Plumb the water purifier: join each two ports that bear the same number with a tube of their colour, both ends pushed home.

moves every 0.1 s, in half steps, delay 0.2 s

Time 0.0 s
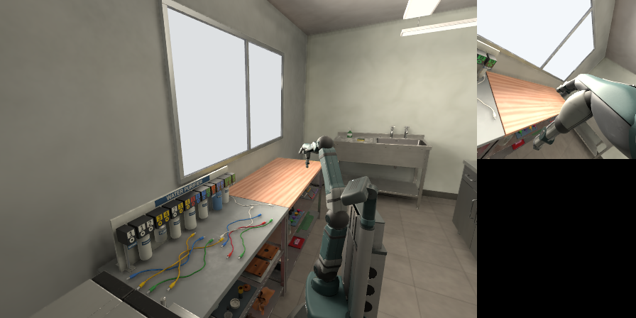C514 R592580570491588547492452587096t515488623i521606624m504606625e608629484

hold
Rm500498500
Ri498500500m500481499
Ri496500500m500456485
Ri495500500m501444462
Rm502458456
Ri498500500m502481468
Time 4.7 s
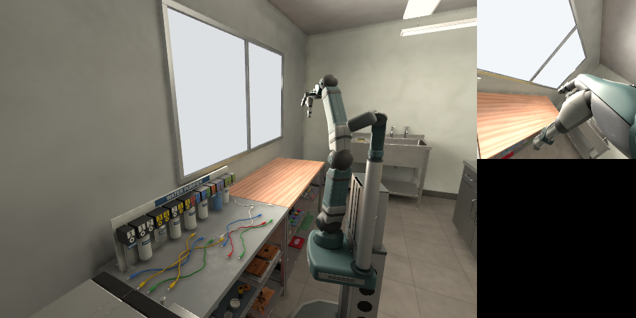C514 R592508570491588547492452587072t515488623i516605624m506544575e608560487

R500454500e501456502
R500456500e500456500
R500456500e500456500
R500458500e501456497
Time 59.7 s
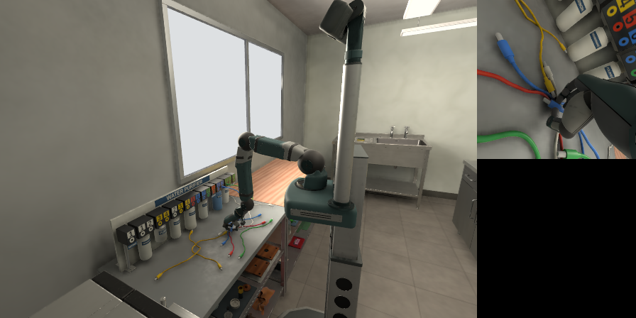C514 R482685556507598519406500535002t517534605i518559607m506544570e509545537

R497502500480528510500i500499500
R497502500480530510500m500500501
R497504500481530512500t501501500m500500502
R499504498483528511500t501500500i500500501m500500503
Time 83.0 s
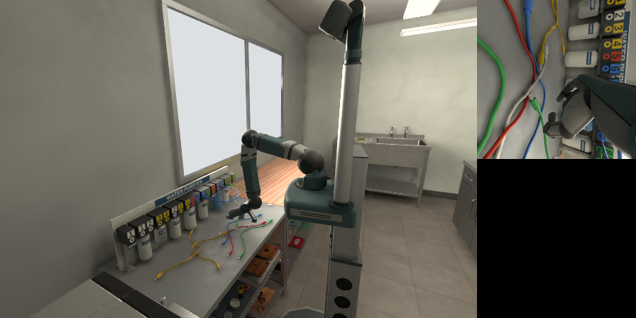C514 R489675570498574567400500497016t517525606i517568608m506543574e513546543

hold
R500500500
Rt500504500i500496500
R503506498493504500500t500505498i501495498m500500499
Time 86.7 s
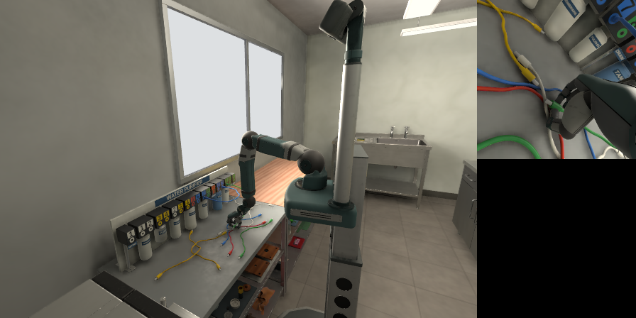C514 R486686563502600503422500562004t517533606i518561608m507544572e513545543

R496502495485530517500
R496504495485530517500
R498504497485532519500
R499504496486532521500
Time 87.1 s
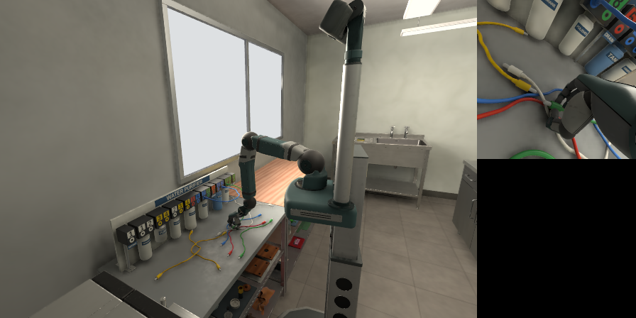C514 R484686561490599492437500578004t517533606i518561608m507544572e513546544

R500504497487528520500
R502502499493518513500
hold
hold
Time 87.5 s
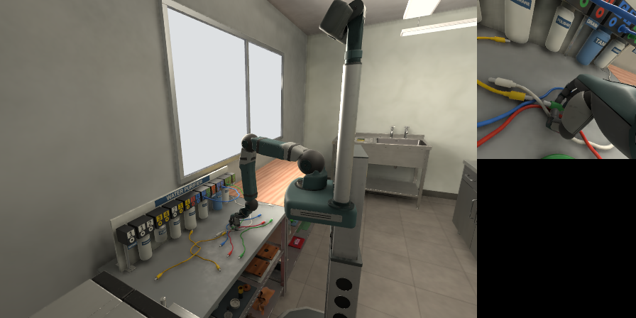C514 R484686560475596486453500588004t517533606i518561608m507544572e513549544

hold
hold
Rm500500501
hold
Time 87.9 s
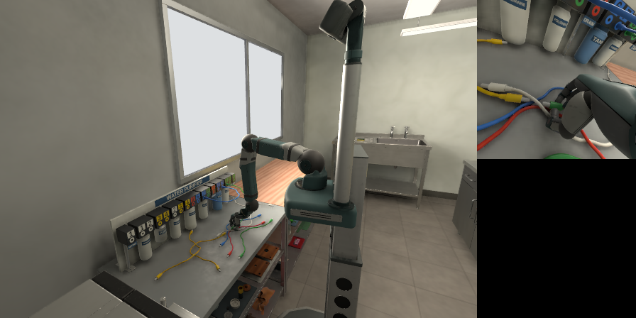C514 R484686560475596487453500588004t518533606i518561608m507544572e513549544

hold
Rt500501500i500498499
Rt500504499i501495498m500500499
Rt500507497i501492496m500500497
Rt501510496i502490495
Rm500500497
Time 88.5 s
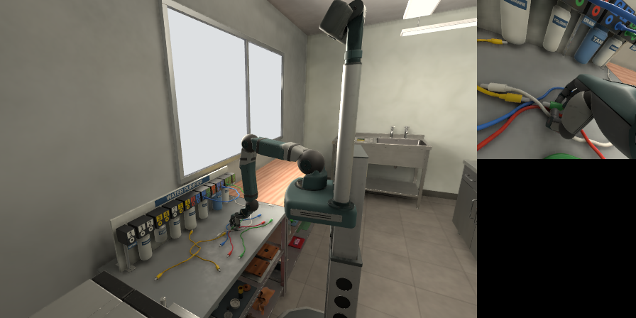C514 R484686560475596487453500588003t518534606i518560608m507544573e513549544

Rm500500497
Rt501510495i501491495m500500497
R504488499497504500500i501490495m500500497
R509472496493508500500t501511495i502490495m500500497
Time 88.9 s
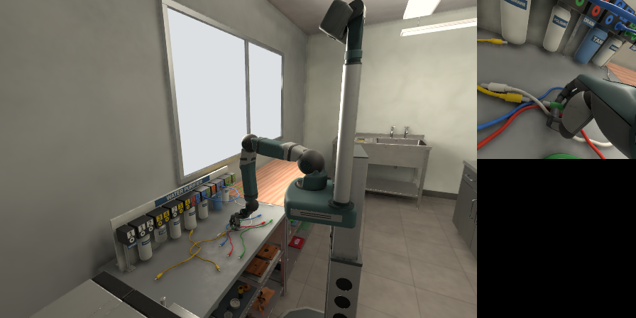C514 R484686560475596487453500588001t518535606i519559607m507544569e513549544

R517450492487512500500i502489495m500500497
R523432487484516499500i502489494m500500497
R529414485482522499500t502513493i503487493m500501498
R532400483477526500500t502514492i503486492
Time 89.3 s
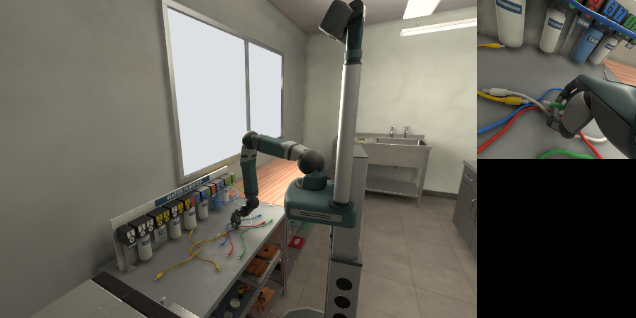C514 R486679559474595482459505591001t517535606i518559608m507544565e516539543

R531392484477528500500t502516491i502485491m500501499
R525388486477528500500t503518489i499484489
R518388491476528498500t504520488i503482488
R512388496478528497500
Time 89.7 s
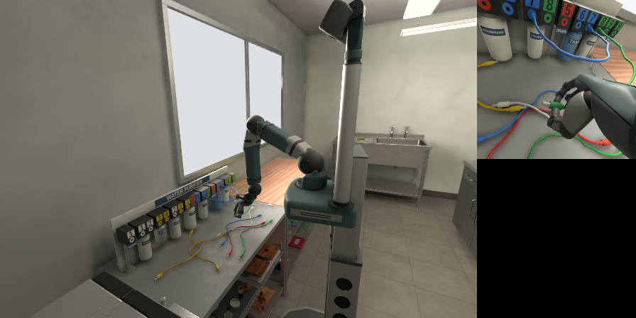C514 R492659555469592474475519595001t517536606i519558607m507545563e524516537

R496388505478528497500
R482390516476530495500
R457404533476530495500
R441426548478530494500
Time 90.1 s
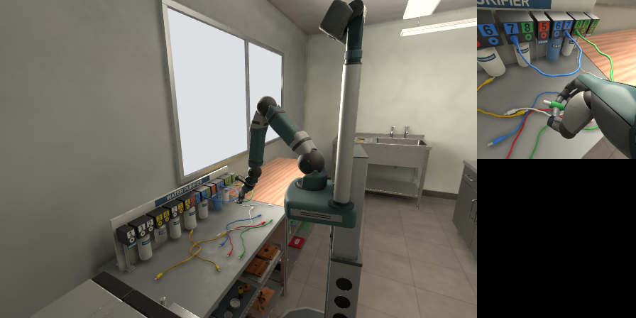C514 R494639555465588467493532594001t517536605i518558607m507545563e535500528

R423460561478530494500
R415490570480530493500
R415522570481530492500
R420542566482530493500
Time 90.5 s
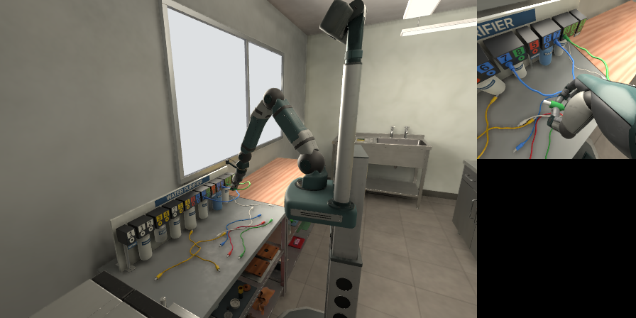C514 R480623565460583461516548586001t517536605i518558607m507545563e537497525

R426560562484532492500
R432568560484534492500
R441566551487530493500
R448556540490526493500
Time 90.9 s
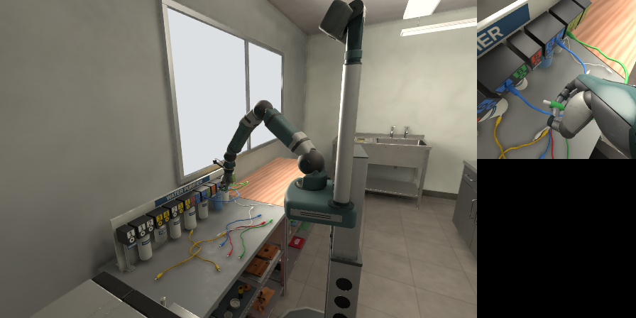C514 R464632578456580459537557573001t517536605i518558607m507545563e524514536

R461540528494518495500
R472524519495512496500
R485510509
R494504502500504500500
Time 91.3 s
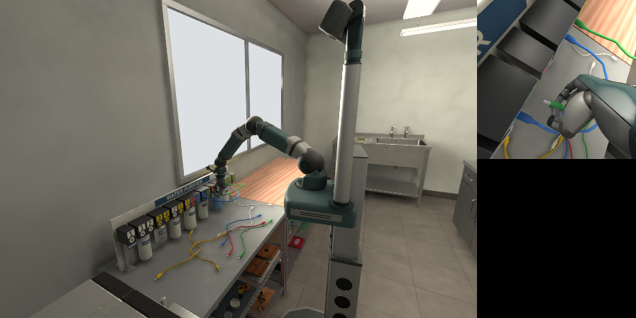C514 R454642586454579461551560561001t517536605i518558607m507545563e518529541

R500500500
hold
hold
hold
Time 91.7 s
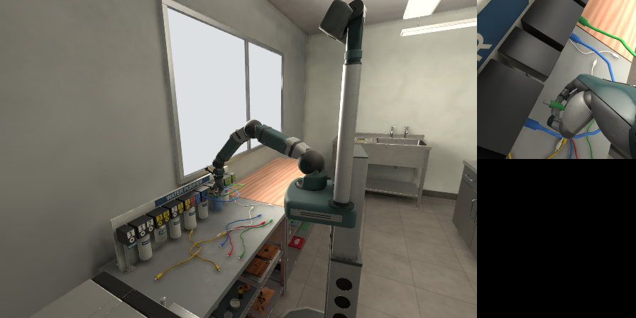C514 R453643586453579461553560560001t517536605i518558607m507545563e517530541

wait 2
R498500501499502498500
R496500501498508497500
R493500500494512495500
R491500502494514495500
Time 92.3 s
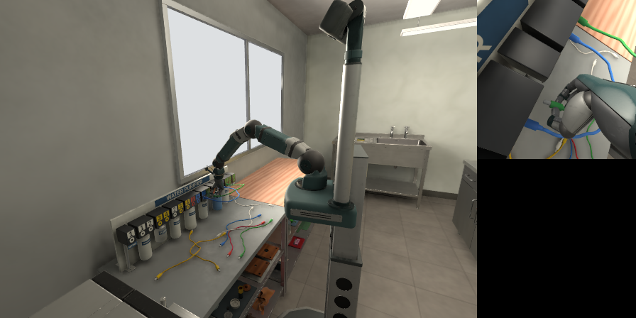C514 R453643587453579462554561558001t517536605i518558607m507545563e517531541

R490500503495512494500
R491500504496508495500
R491500504
R489500506
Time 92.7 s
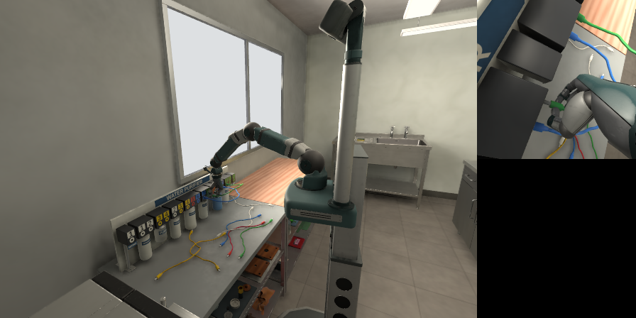C514 R451643587453580463561560551001t517536605i518558607m507545563e516534541

R488498507
R490500507
R489500506
R488500507501500502500
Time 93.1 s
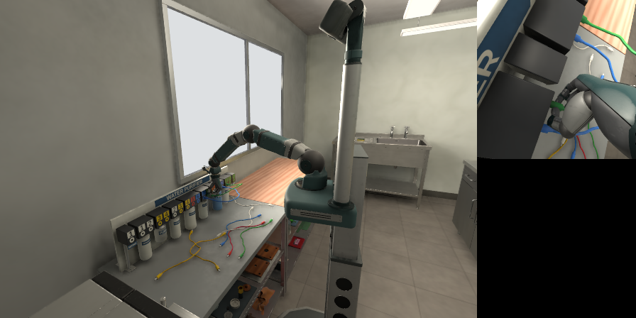C514 R449643588453580462562560551000t517536605i518558607m507545563e515536542

R486498508
R483498508
R483498508
R498500501500500500500
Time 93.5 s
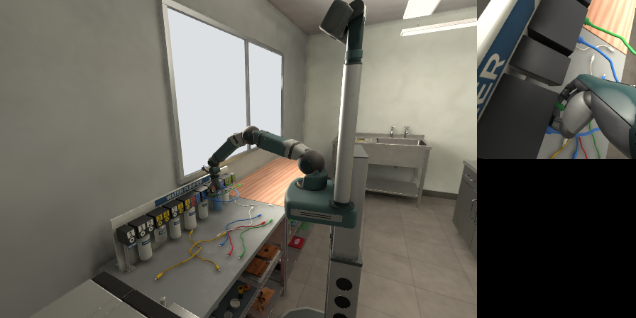C514 R447643589453580463562560551000t516537605i518559607m507545563e514539542

hold
R500500500
hold
hold
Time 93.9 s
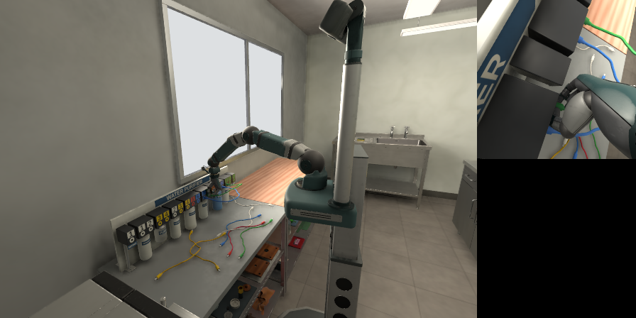C514 R447643589453580463562560551000t517537605i518559607m507545563e514538542

hold
Rt504517490i504483489
R500498500t502508496i502491496
Rt500499500i500500501
R500500500501498502500t500497500i500502500
R505500496504490505500t499496500i499504499
R511500494509484508500t500497500
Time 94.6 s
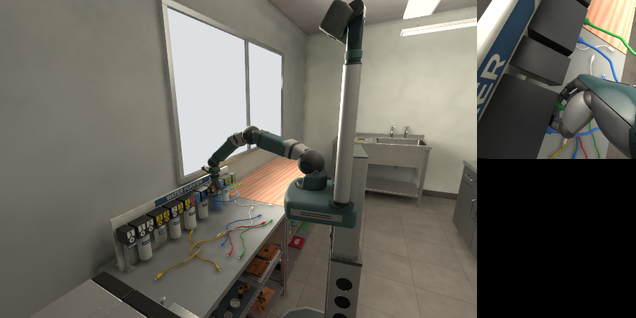C514 R448643589453580463562560551002t517536606i519560608m507545563e515538542

R514500492510480510500
R517502492510478510500t500499500i500501500
R517502492512478509500
R515502493512480509500m500500501
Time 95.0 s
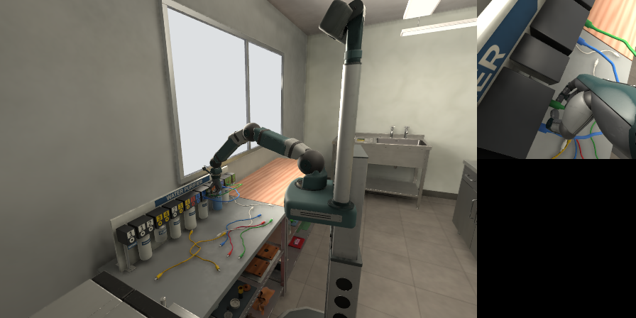C514 R449643588452579462552560561008t517532606i518564607m507545563e517532541

R509500496508486507500t501499500m500499505
Rm500499506
Rt501499501m500500506
Rt500499501m500500506
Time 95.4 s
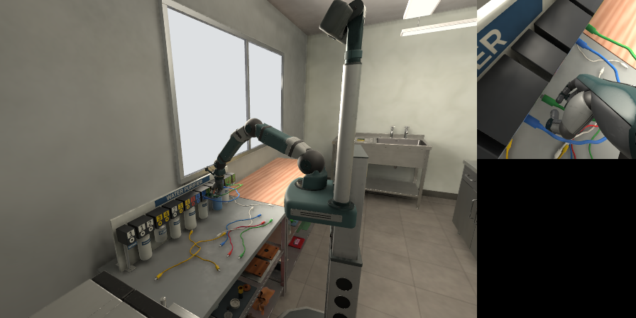C514 R452644587453579461541558570008t517531606i518564607m507544566e518528540

Rt500504501i500496501m500500506
R501502502t500505500
R502502503500500500500i500495500
R502502503i501494500
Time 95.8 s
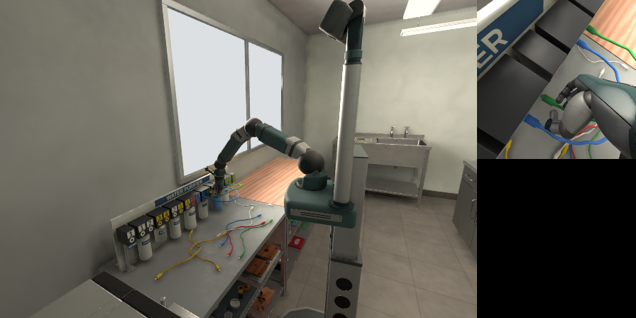C514 R452644587453579461541558570006t517532607i518562608m507544573e518528540

Ri501494500
Rt500501500i501495500
Rt500502500i500500499
Rt500498500i500498499
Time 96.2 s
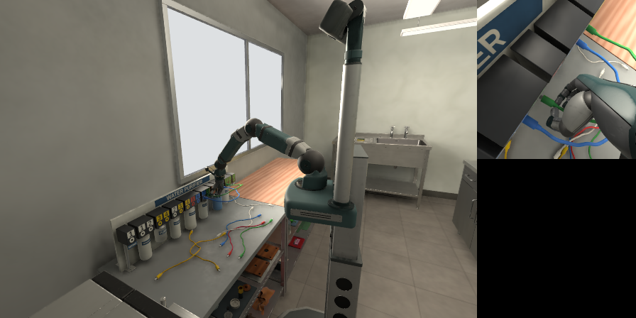C514 R452644587453579461541558570000t517535606i519557609m507544574e518528541

R497500500t501507496i502491495m500500498
R491500502t502514491i503483490m500500497
R485498504t503520487i504480485m500500497
R480496507m500500497
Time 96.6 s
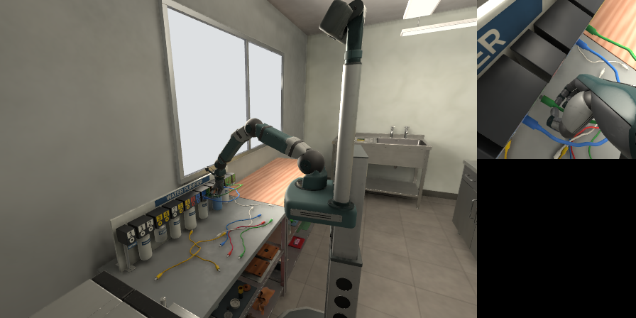C514 R452644587453579461541558570000t518536606i520554608m507544573e518529541

R477496510m500500497
R474496512t503518490i504481487m500500497
R470496513m500500497
R467494513m500500497
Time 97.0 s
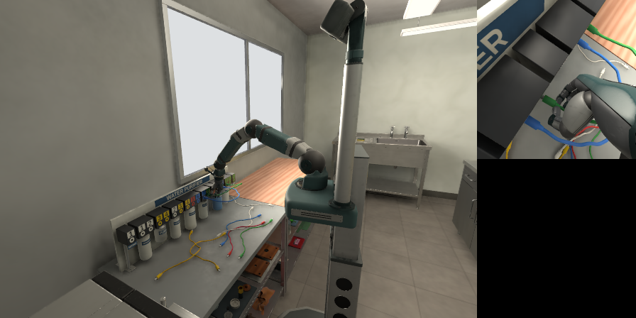C514 R451644587453579461541559570000t516538603i519554607m507544570e517531541

R473494511i505480485m500500497
R473490511501498502500
R475490509m500500497
R477490510
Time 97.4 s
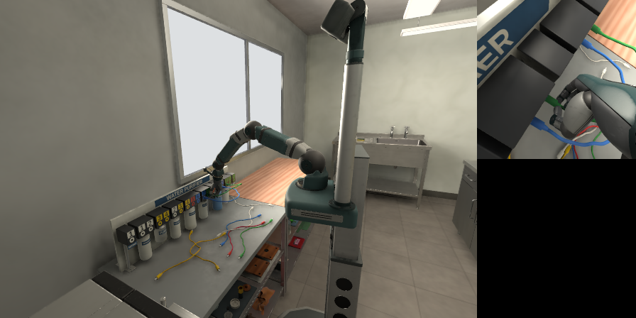C514 R449645587453579461542559569000t515540603i519554608m507544566e516532541

R483492511
R491492512
R497494510
R505494506
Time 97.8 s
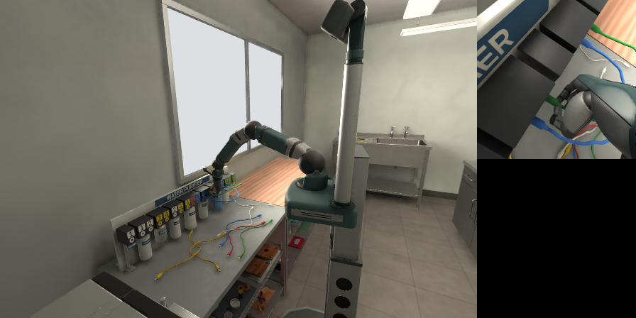C514 R449645587453579461542559569000t515540602i519554608m507544564e517531541

R510494503
R508494501
R507494502
Rt503515493i505482485m500501499
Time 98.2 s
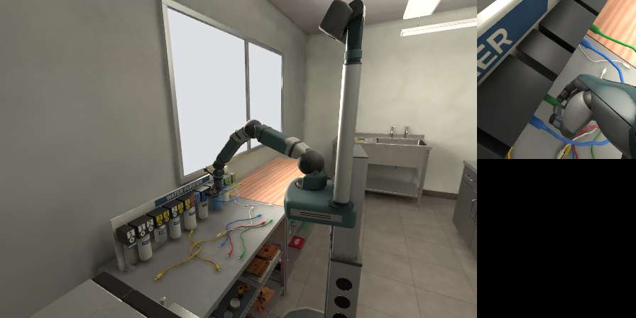C514 R450645587453579461541559570000t516541602i519553608m507544563e517530540

R507494510
Ri505481484
hold
R504498505t502509496i503490490m500500502
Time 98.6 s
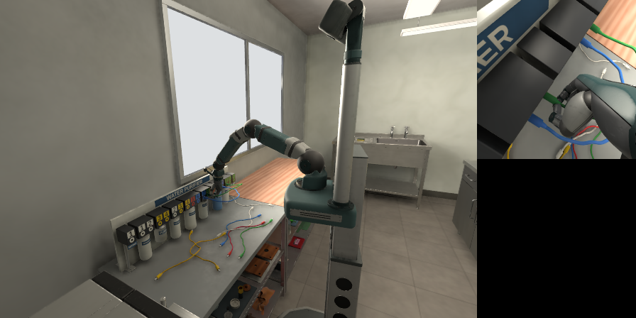C514 R450645586454579461541558570000t518542602i519550608m507545563e517530540

R500500503t500496503i499506498m500499504
R500500503t499485504i498518500m499498509
R500500503t499483504i498519499m499499506
R500496503i498516499m499500505
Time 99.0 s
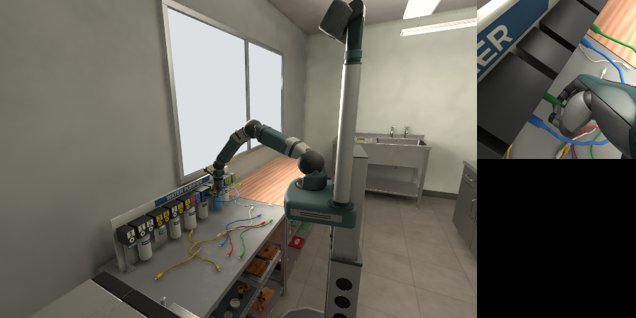C514 R450645586453579461541558570000t518541603i519551608m507545564e517530540

R501494502i499505499m500501507
R507488502500502500500t500499500m500500507
R515480506i500498501m500500504
R528470506500504500500
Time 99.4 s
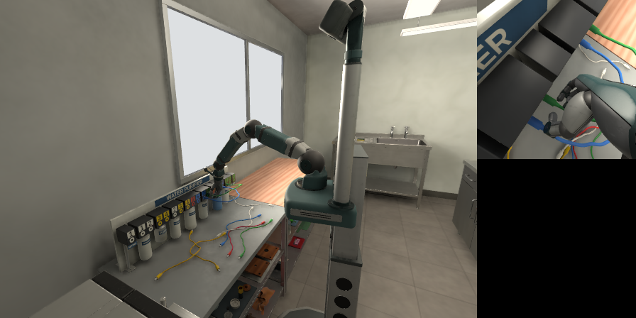C514 R451644587453579461541558570017t517525607i517570607m506544574e518529541

R536466508m500500498
R528470504503492500500
R513476500507480502500
R501476494511466501500
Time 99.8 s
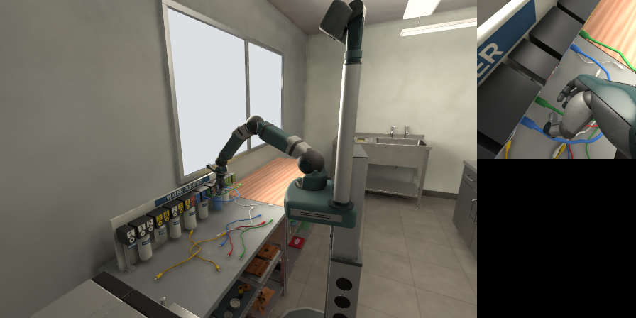C514 R455639588452579462542558569016t517525606i517569608m506543576e521524540

R497472487514456502500
R496468478518446501500
R492466470521440501500
R489468463524438502500
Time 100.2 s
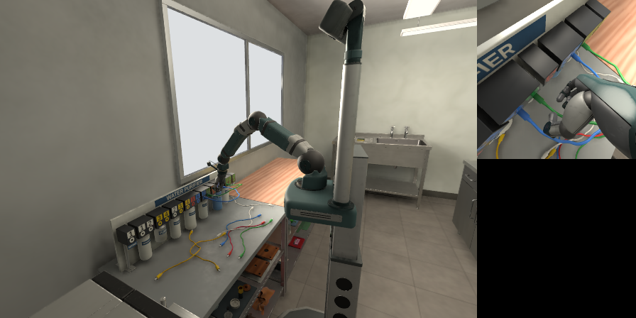C514 R457633587461582458522552583016t517525606i517569608m506543574e523517538

R487474457524438499500
R486482453524438499500
R485490451526438498500
R485498448526438498500
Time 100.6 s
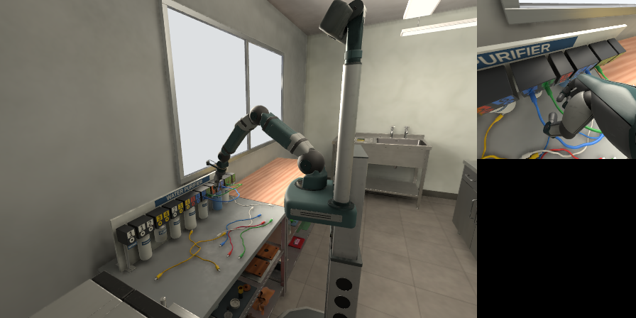C514 R456627579480589459483537591016t517525606i517569608m506543574e525511532

R484506447528438497500
R480516445529438498500
R479526443529440498500
R476538443529440498500
